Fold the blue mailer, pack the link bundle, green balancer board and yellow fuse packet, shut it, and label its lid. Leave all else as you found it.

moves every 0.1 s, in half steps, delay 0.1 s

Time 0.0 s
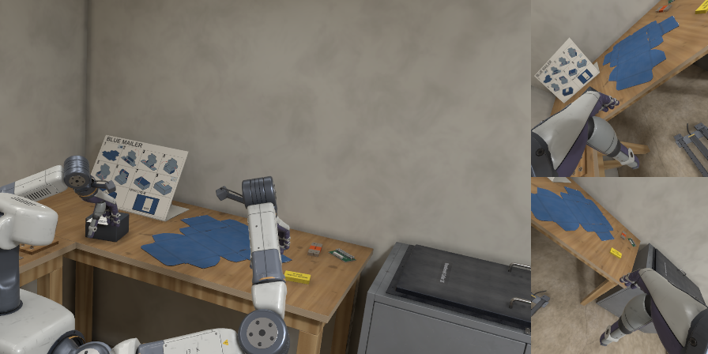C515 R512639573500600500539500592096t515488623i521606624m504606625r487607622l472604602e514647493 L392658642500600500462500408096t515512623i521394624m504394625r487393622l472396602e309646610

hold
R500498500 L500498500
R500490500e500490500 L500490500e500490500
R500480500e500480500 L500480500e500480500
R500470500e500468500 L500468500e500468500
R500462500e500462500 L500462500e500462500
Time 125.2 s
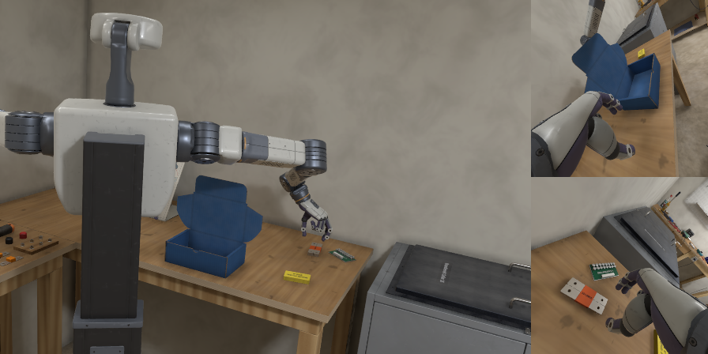C515 R564677726499600500597501476056t515511624i524582625m506582625r490540567l479539560e537593660 L412664692520598505404521480070t515495625i524411625m506411625r490460566l479461560e307591662

R514504536
hold
hold
hold
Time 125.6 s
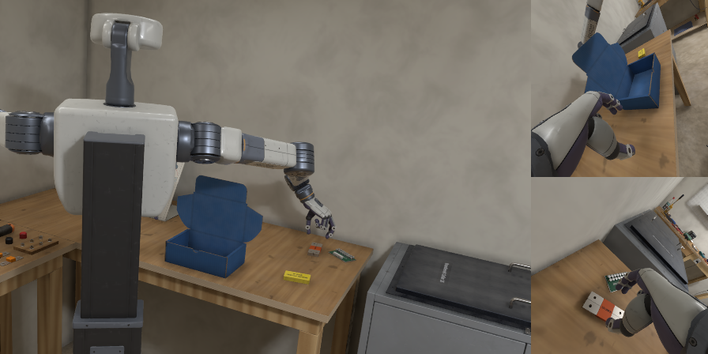C515 R567678734500600500597500476056t515511624i524582625m506582625r490540567l479539560e535595664 L412664692520598505404521480070t515495625i524411625m506411625r490460566l479461560e307592662

hold
hold
R499502503
hold
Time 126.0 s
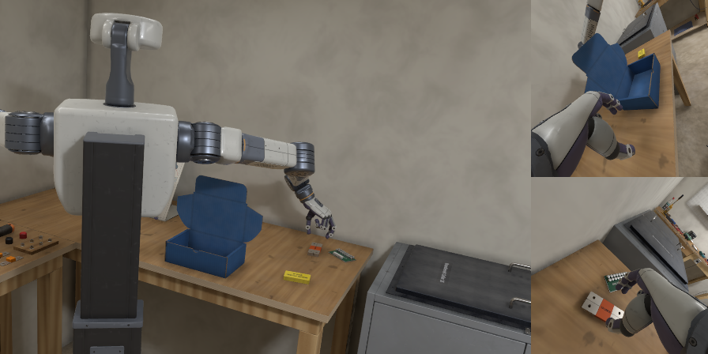C515 R567678734500600500597500476056t515511624i524582625m506582625r490540567l479539560e535595664 L412664693520598505404521480070t515495625i524411625m506411625r490460566l479461560e307592662

hold
hold
R498500501
hold
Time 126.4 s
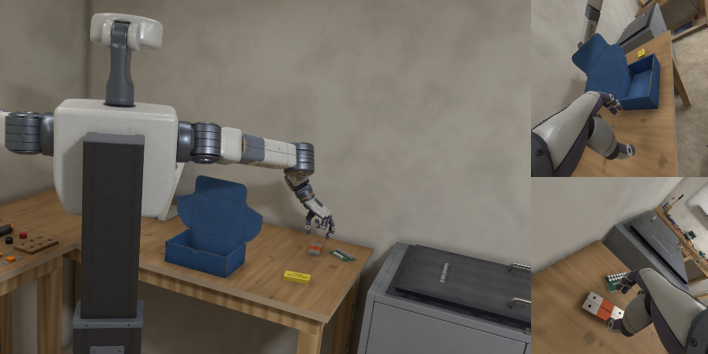C515 R567678734500600500597500476056t515511624i524582625m506582625r490540567l479539560e534595664 L412664692520598505404521480070t515495625i524411625m506411625r490460566l479461560e307592662

R500512500
R499536498
R498556497
R499556498
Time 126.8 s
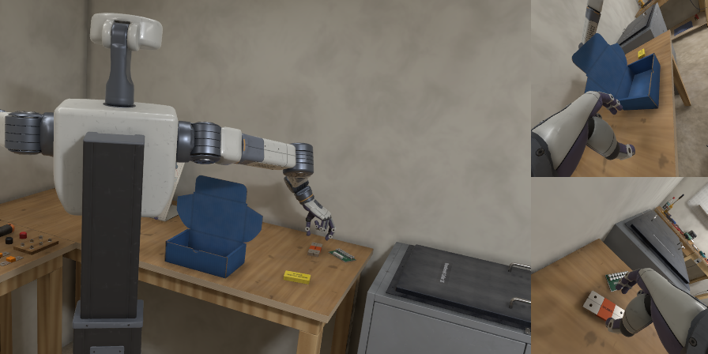C515 R567683734500600500597500476056t515511624i524582625m506582625r490540567l479539560e533598666 L412664692520598505404521480070t515495625i524411625m506411625r490460566l479461560e307592662

R500546500
R500538500
R499526498
R499514498
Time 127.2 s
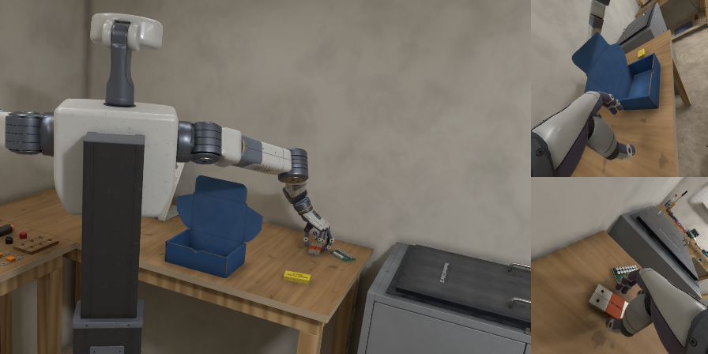C515 R567692733500600500597500476056t515511624i524582625m506582625r490540567l479539560e529602668 L412664692520598505404521480070t515495625i524411625m506411625r490460566l479461560e307592662

hold
hold
Rt500506500i500495500m500495500
hold
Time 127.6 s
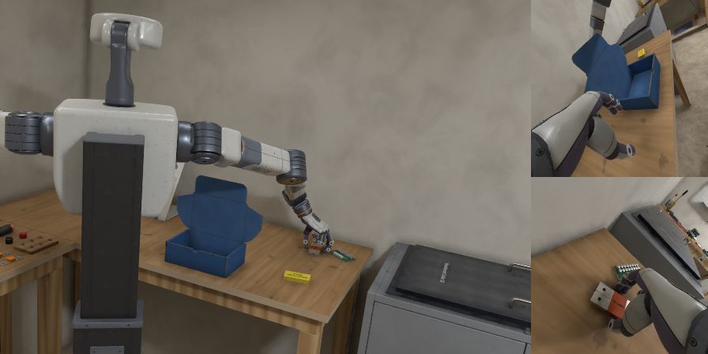C515 R567693733500600500597500476054t515512624i524581625m506582625r490540567l479539560e529603668 L411664692520598505404521480070t515495625i524411625m506411625r490460566l479461560e307592662

Ri500495500
Rt500504500i500495500m500496500
Rt500504500m500496500
Ri500496500m500496500
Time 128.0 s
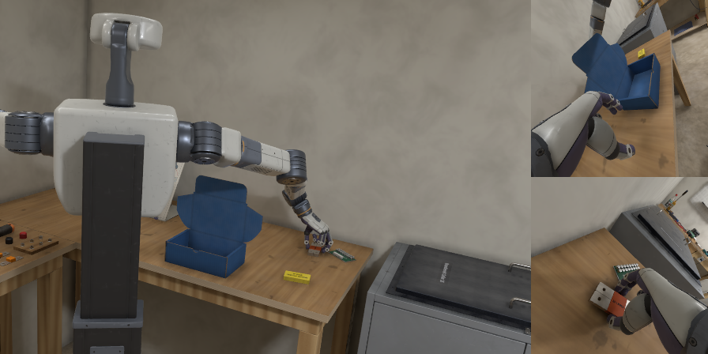C515 R566693733500600500597500476043t515517624i524574625m506576625r490540567l479539560e529603668 L411664692520598505404521480070t515495625i524411625m506411625r490460566l479461560e307592662

Rt500504500i500496500m500496500
Rt500499500i500499500m500496500
Ri500501500m500496500
Rt501506500i500498500m500499500r500500499
Rt501518497i499493499m500495498r500500497l500501498
Rt502528493i499487497m500490496l501500497
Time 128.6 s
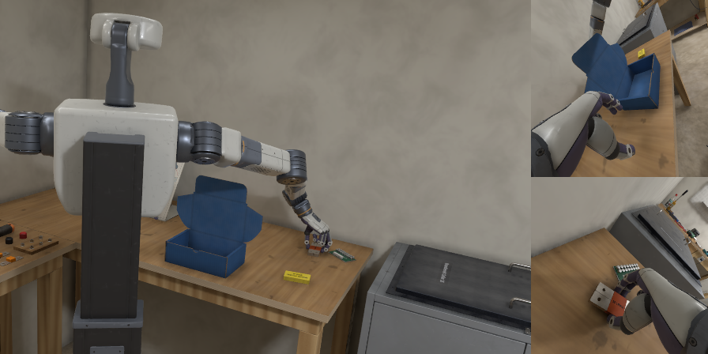C515 R567693733500600500597500476039t515518625i524572625m506572625r490540566l479539559e529603668 L412664692520598505404521480070t515495625i524411625m506411625r490460566l479461560e307592662

Rt502529492i499486497m500488496r500500497l501500497
Rt503529492i499485497m500486496r500500497l501500497
Rr500500497
Ri498485496r500500497l500500498
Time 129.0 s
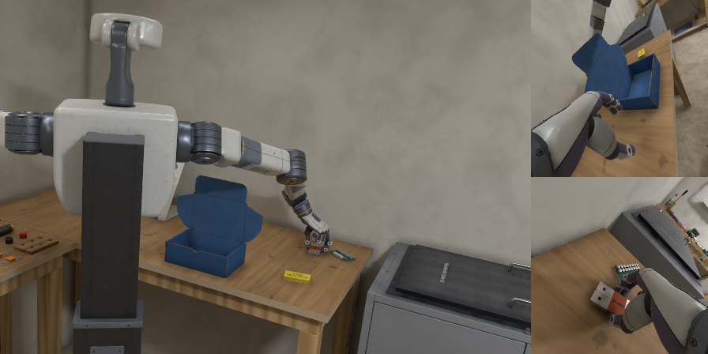C515 R566693733500600500597500476036t515520624i524571625m506572625r490540562l479539555e529603668 L411664692520598505404521480070t515495625i524411625m506411625r490460566l479461560e307592662

Rr500500497l500500498
R501498502
R500472500r500501497l500501498
R499442498500498500500
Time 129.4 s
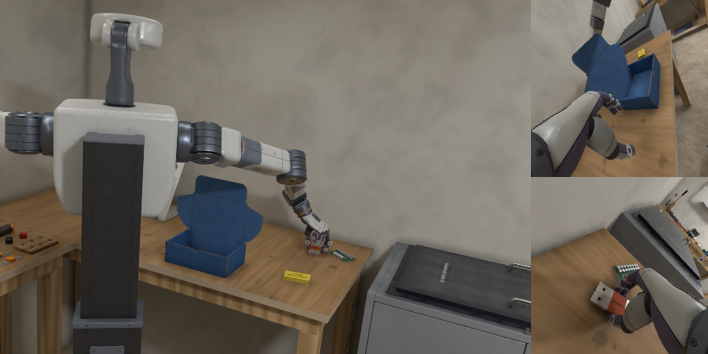C515 R567693733500600500597500476036t515520624i524571625m507571625r490540559l479539553e530602668 L412664692520598505404521480070t515495625i524411625m506411625r490460566l479461560e307592662

R494428482500486500500
R484432461497470499500t503530491r500501499l500501499
R475450438496454500500
R467464424494442501500
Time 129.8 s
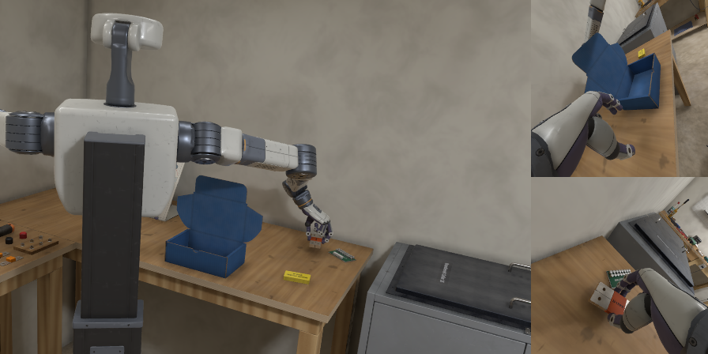C515 R565682730500600499599500485036t515520624i524571625m507571625r490541557l478540552e538594660 L412665693520598505404521480070t515495625i524411625m506411625r490460566l479461560e307592662

R464474415494434501500r500501499l500501499
R461474414494430501500
R458474413494430501500
R458474413494432501500
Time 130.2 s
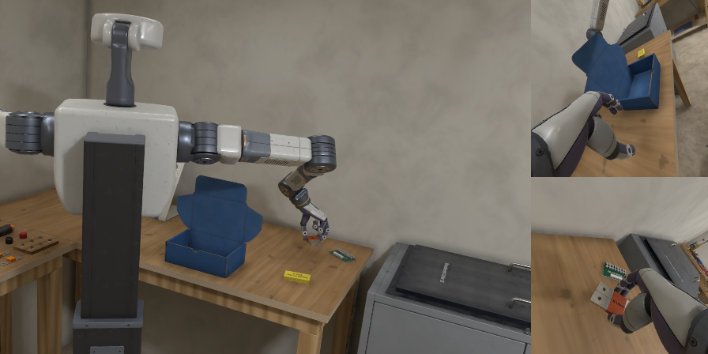C515 R558675712502600495594500534036t515520624i524571625m507571625r490542556l478542551e549580635 L412664693520598505404521480070t515495625i524411625m506411625r490460566l479461560e307592662

R458474413492432502500e512444402
R459474415492432502500
R453476412490432503500
R445478407488434503500
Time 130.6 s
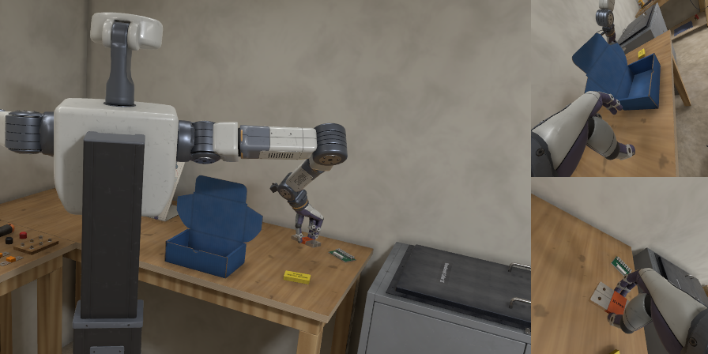C515 R550670695504600492568503573036t515520624i524571625m507571625r490542556l478542551e550569616 L412664693520598505404521480070t515495625i524411625m506411625r490460566l479461560e307591662

R432478403483436503500
R422482402479438503500
R411484404474438503500
R404486410475438505500
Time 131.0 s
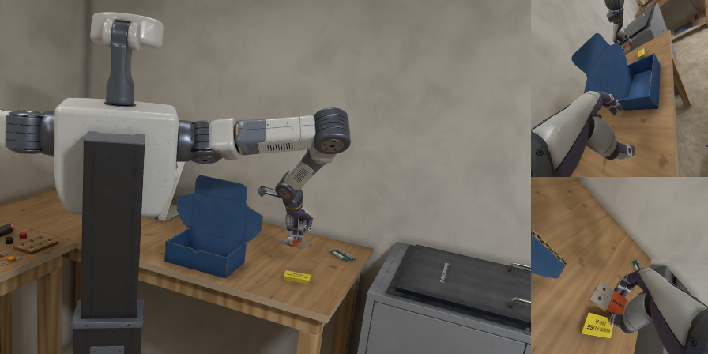C515 R536667675509598482531514594036t515520624i524571625m507572625r490542556l478542551e547556605 L412664692520598505404521480070t515495625i524411625m506411625r490460566l479461560e307591662

R397490431478438506500
R393494452485438506500
R388498482492440510500
R387500508498440513500
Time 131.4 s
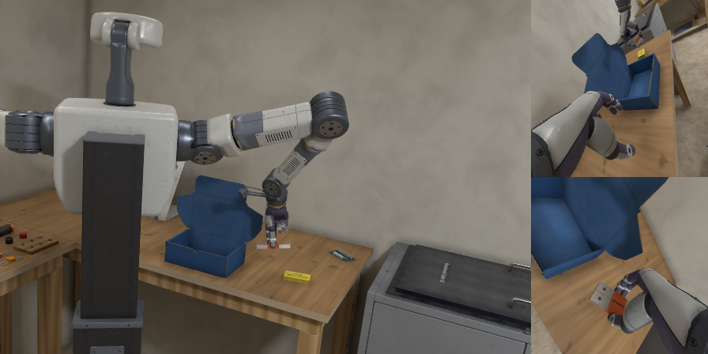C515 R516665662515596475488527596036t515520624i524571625m507572625r490542556l478542551e546550608 L412664692520598505404521480070t515495625i524411625m506411625r490460566l479461560e307591662

R384504531505442516500
R385504544509442516500
R383504550510442517500
R384504552510440517500
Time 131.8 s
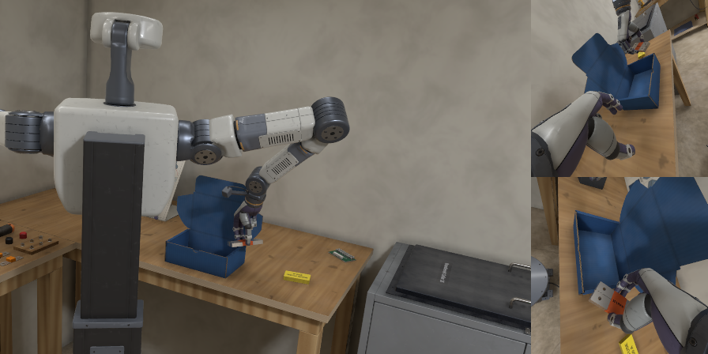C515 R493666669514598484449521583036t515520624i524571625m507572625r490542556l478542551e549560622 L412664692520598505404521480070t515495625i524411625m506411625r490460566l479461560e307591662

R386504551510442517500
R384504552511442519500
R386504551511442519500
R389502549510442517500
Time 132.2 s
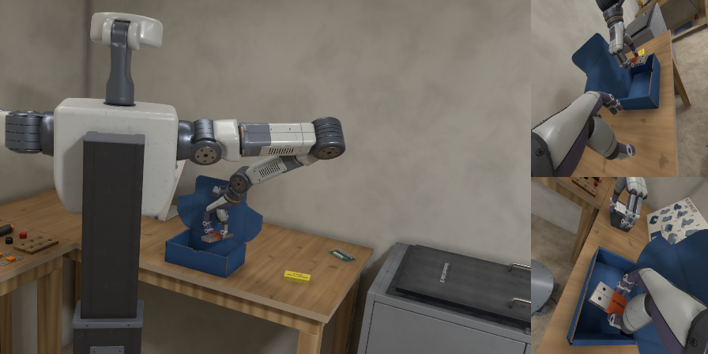C515 R470668679506600495418508557036t515520624i524571625m507572625r490542556l478542551e549578636 L412664693520598505404521480070t515495625i524411625m506411625r490460566l479461560e307591662

R422500534509460511500
hold
hold
R502496496
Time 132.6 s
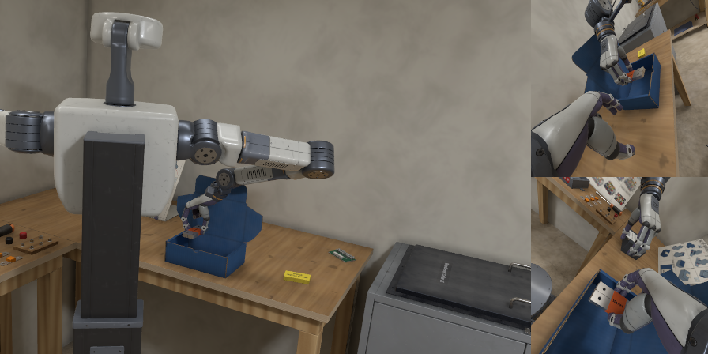C515 R457668686501600500407501537036t515520624i524571625m507572625r490542556l478542551e546589642 L411665693520598505404521480070t515495625i524411625m506411625r490460566l479461560e307591662

hold
R501512502
R505544504
R505570504
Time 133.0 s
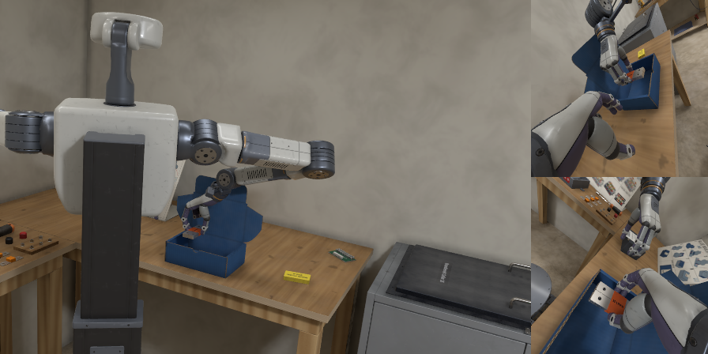C515 R457670685500600500407500538036t515520624i524571625m507572625r490542556l478542551e546590642 L412664692520598505404521480070t515495625i524411625m506411625r490460566l479461560e307591662

R507580505t503529492m499486495r499501499
R506572503e487536514
R504560502e489528513
R501544502
